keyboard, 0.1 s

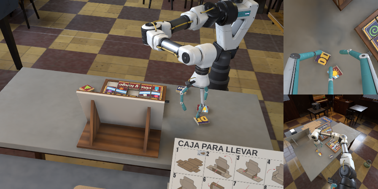R 297 886 1260, 0 100 0, -21 0 98, 72, tips 0 -42 199, 37 21 200, -37 21 199. Base. Camera 936, 3 54 84, 100 -6 0

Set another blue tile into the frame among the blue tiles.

> d6 f4 s2 q1
